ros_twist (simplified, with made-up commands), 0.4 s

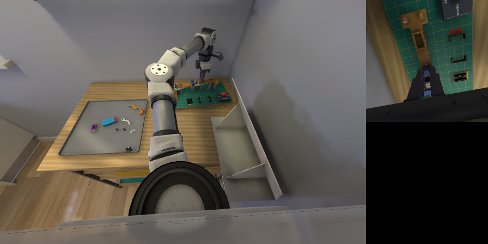R 889 -157 116, 0 0 -100, -100 -9 0, 12. Base. Head -3 54. Camera 242 -4 571, 58 -3 -81, -6 -100 0

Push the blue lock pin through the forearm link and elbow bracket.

twist: {linear: {x: -0.001, y: -0.002, z: -0.012}, angular: {x: 0.00, y: 0.00, z: 0.00}}
gripper: {position: 0.000}
cmd_vel: {linear: {x: 0.000, y: 0.000}, angular: {z: 0.000}}
head: {pan: 0.00, tilt: 0.00}
